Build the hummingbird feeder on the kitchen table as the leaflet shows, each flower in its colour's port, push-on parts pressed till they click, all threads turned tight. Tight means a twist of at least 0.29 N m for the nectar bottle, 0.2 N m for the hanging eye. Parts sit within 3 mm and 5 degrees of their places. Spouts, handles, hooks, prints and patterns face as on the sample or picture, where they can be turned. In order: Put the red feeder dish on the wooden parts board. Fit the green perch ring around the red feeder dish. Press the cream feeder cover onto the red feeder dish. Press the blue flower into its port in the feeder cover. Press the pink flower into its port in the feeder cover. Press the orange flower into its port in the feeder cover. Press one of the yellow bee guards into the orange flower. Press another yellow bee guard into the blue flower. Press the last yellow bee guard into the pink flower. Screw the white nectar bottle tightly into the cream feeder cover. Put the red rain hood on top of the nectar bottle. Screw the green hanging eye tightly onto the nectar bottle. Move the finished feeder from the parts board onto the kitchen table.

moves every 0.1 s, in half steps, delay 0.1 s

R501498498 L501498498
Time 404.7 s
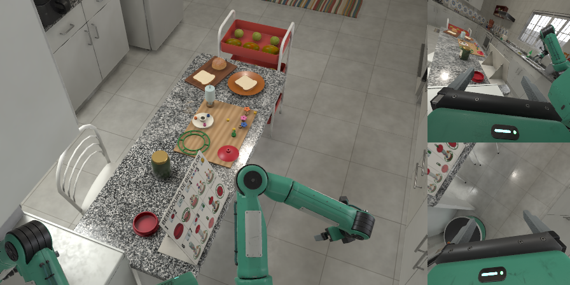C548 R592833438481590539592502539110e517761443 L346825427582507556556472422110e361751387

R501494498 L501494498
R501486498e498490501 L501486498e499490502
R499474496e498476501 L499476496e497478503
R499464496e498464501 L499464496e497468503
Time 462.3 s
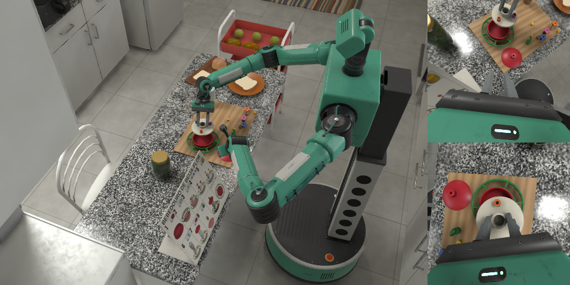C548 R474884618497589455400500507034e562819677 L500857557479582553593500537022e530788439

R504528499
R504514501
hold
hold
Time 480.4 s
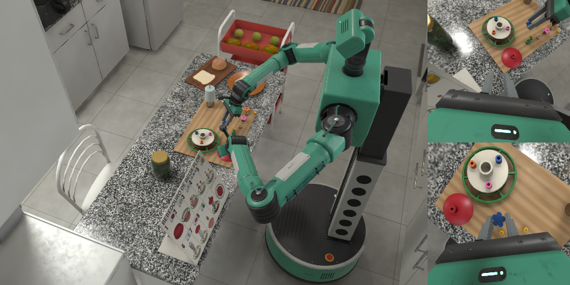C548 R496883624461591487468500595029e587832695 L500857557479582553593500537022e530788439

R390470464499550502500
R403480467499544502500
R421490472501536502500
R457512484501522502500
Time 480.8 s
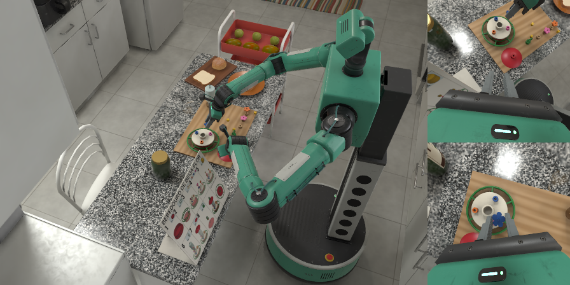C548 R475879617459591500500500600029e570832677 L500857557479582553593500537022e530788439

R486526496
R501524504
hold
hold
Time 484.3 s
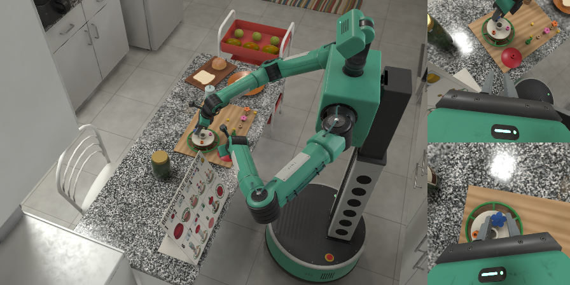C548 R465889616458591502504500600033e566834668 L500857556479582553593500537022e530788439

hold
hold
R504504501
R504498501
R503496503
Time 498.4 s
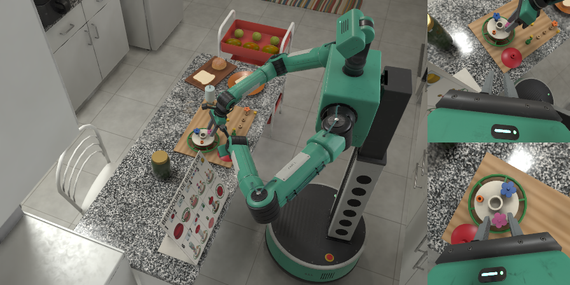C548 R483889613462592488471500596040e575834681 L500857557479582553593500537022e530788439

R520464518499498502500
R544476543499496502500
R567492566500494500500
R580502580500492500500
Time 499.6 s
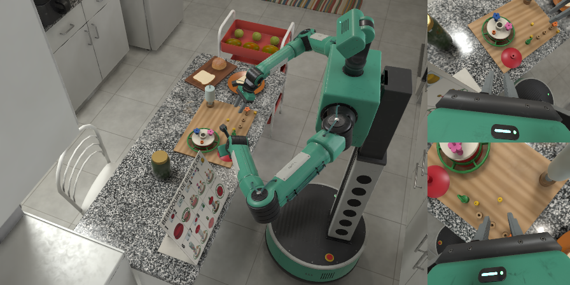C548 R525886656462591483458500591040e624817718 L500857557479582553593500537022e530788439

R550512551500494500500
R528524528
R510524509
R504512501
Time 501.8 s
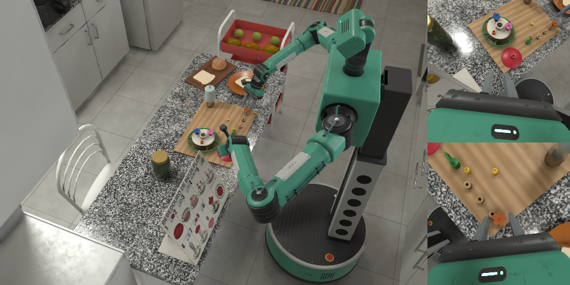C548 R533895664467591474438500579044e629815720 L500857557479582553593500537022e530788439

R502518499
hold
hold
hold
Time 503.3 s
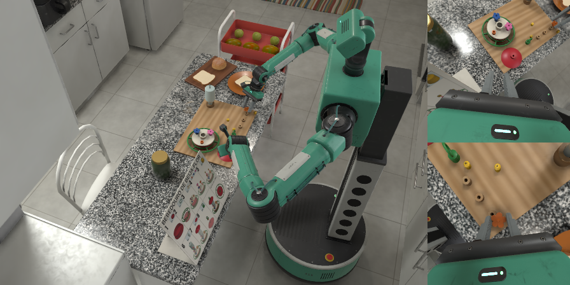C548 R533898664468591474437500578033e629816719 L500857557479582553593500537022e530788439

hold
R502498501502500501497
hold
R502498499500500500500
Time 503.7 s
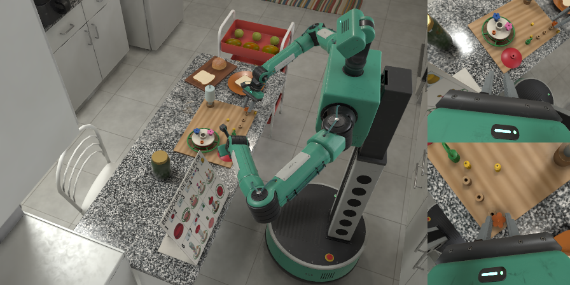C548 R533898664468591474437500578030e629816719 L500857557479582553593500537022e530788439

hold
R500500500500500500497
R500500500500500500496
R501488498500500500509
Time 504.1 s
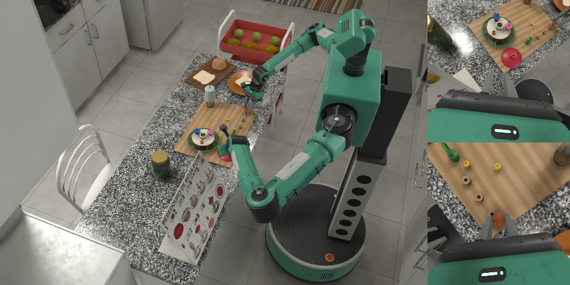C548 R533898664468591474437500578028e628816719 L500857557479582553593500537022e530788439

R501468498500500500497
R488454484500498500509
R465452460500496500500e458504493
R441458436500496500500e429518481
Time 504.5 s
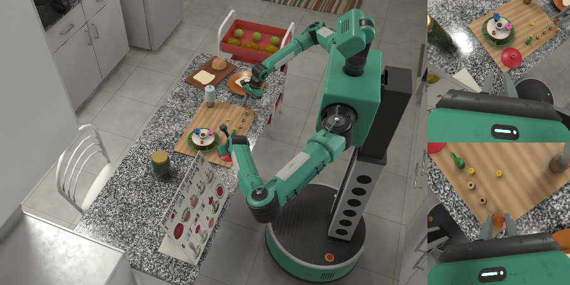C548 R530891660469591473436500577028e625815719 L500857557479582553593500537022e530788439

R424464419500494500500e409530469
R416470411499492502500e399536458
R415470409499492502500e395532451
R417468409502494501500
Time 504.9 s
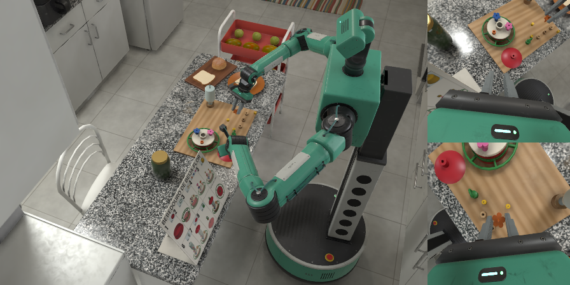C548 R513884642470591471432501573028e605821711 L500857557479582553593500537022e530788439

R419468410502494501500
R419470410499494502500
R417470409499494502500
R416468411500492500500
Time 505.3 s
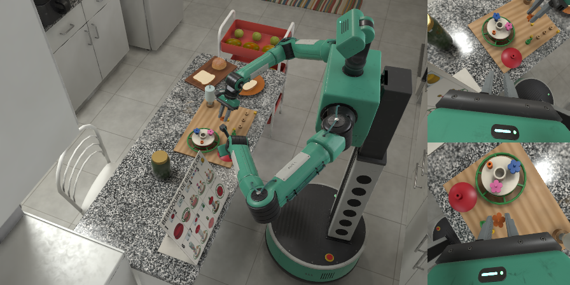C548 R495878623471591470429500570028e584824698 L500857557479582553593500537022e530788439

R418468412500492500500
R430486423499494502500
R449518443499496502500
R471540469
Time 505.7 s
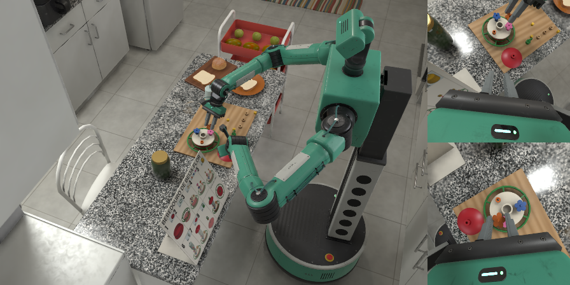C548 R479876606473591469425500566028e568824682 L500857556479582553593500537022e530788439

R491544489
R502532501
R503514503
hold
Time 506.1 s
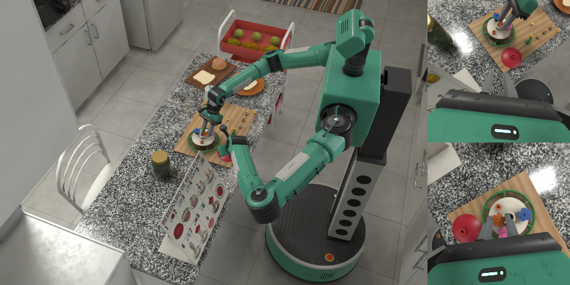C548 R478883605473591469425500566028e567827679 L500857557479582553593500537022e530788439

hold
hold
R504498501
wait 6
R503498503
hold
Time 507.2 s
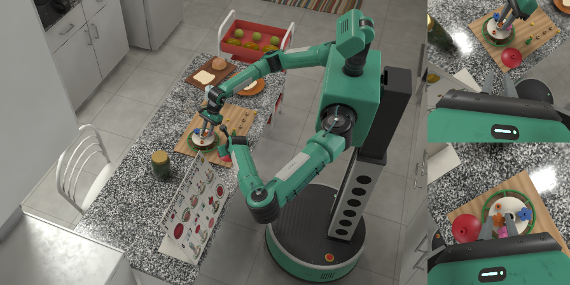C548 R478883605473591469425500566028e567827679 L500857557479582553593500537022e530788439

hold
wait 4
R492500490
R479502478
R475504470
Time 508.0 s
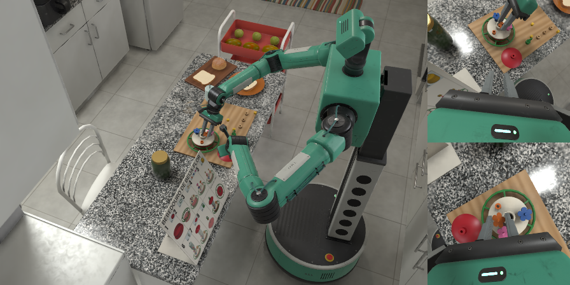C548 R477884604473591469425500566028e566827676 L500857557479582553593500537022e530788439

R476504473
R486504484
R497504495
R503506503499500502509
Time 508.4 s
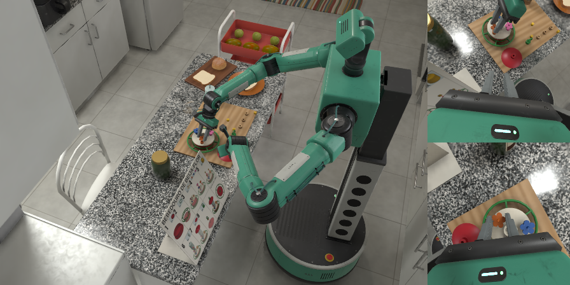C548 R472885599473591469425500566030e563827671 L500857556479582553593500537022e530788439

R503508503
R502508501500500500509
R502506501
R502502501
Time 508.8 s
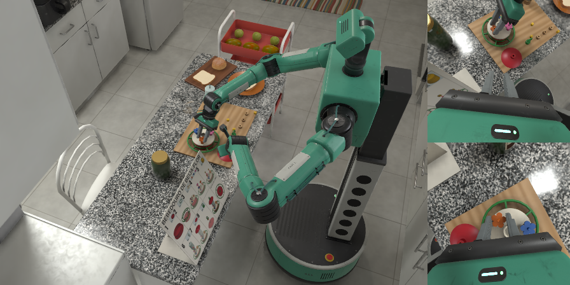C548 R472887599473591469425500566032e563828671 L500857557479582553593500537022e530788439

R504500501500500500509
hold
hold
R501504502500500500506
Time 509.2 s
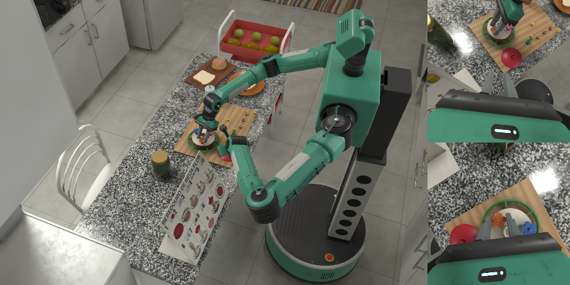C548 R473887599473591469425500566033e563828671 L500857557479582553593500537022e530788439

R501510502
R502512501
R502514501
R502514501
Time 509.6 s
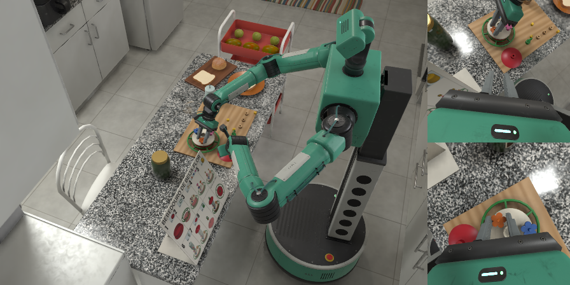C548 R472888599473591469425500566033e563828671 L500857556479582553593500537022e530788439

hold
hold
R504504501
R504498501
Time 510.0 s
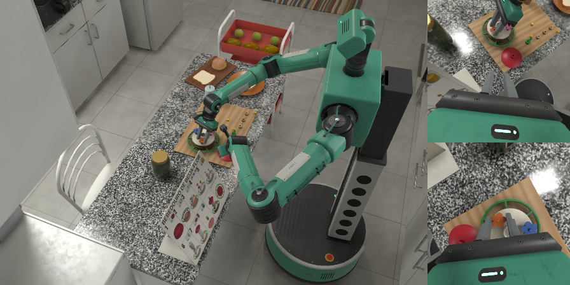C548 R472888599473591469425500566033e563828671 L500857556479582553593500537022e530788439

R502496501
hold
R504496501
hold
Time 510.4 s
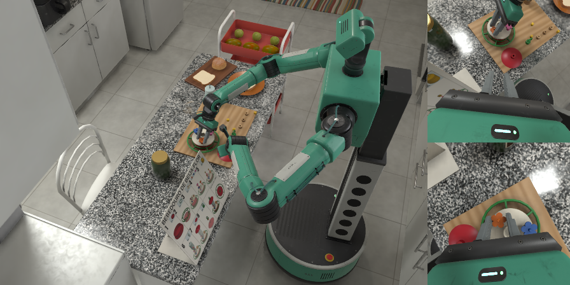C548 R472888599473591469425500566033e563828671 L500857557479582553593500537022e530788439

hold
hold
R502496501500500500510
R502496501500500500507
hold
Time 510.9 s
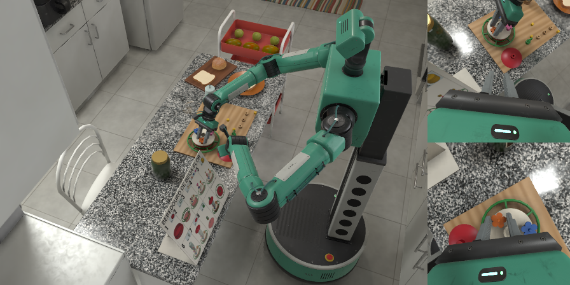C548 R472888599473591469425500566041e563828671 L500857557479582553593500537022e530788439

hold
R502488501
R502468501
R514454510500498500500
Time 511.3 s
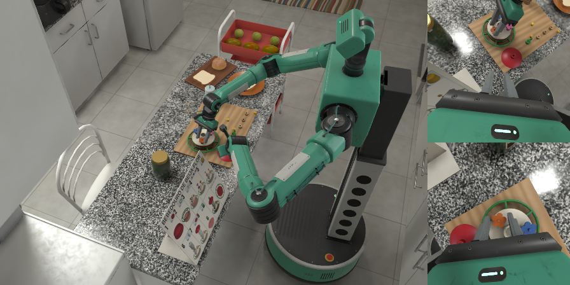C548 R472885599473591469425500566040e562827671 L500857557479582553593500537022e530788439

R534450526500496500500
R559466543499494502500
R583492560499490502500
R599512570500488500500
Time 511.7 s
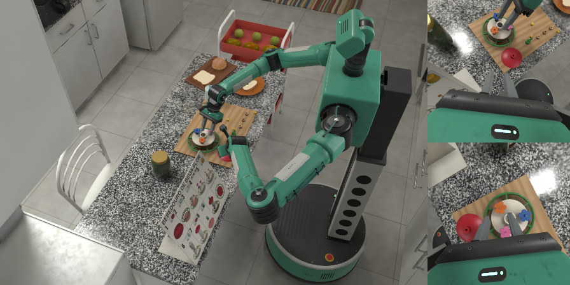C548 R483879607473591468422499563040e571825684 L500857557479582553593500537022e530788439

R602518573498488499500
R603520571498488499500
R603520571501488498500
R589526561501488498500
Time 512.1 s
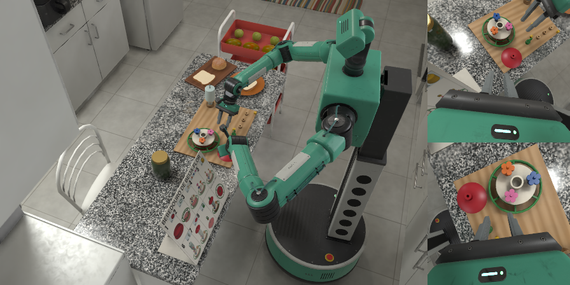C548 R504883622476591465417500556040e589825701 L500857557479582553593500537022e530788439

R570538548500492500500
R544546529498494499500
R520544512
R504532501
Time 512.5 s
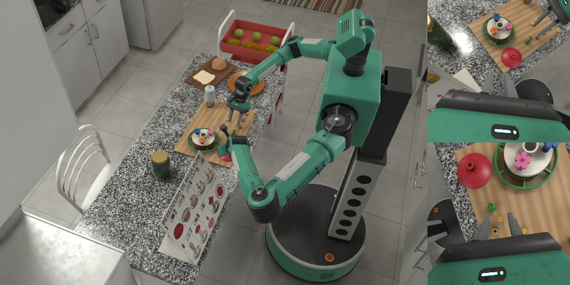C548 R514892629478591464415500552040e599826706 L500857557479582553593500537022e530788439

hold
hold
hold
hold
hold
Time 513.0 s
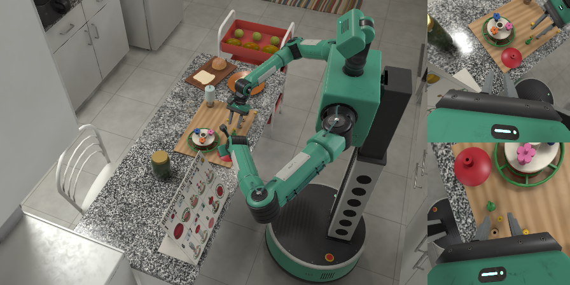C548 R514893629478591464415500552040e599827705 L500857557479582553593500537022e530788439

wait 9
R501516498500500500485
R501530498
R502536499
R502530501
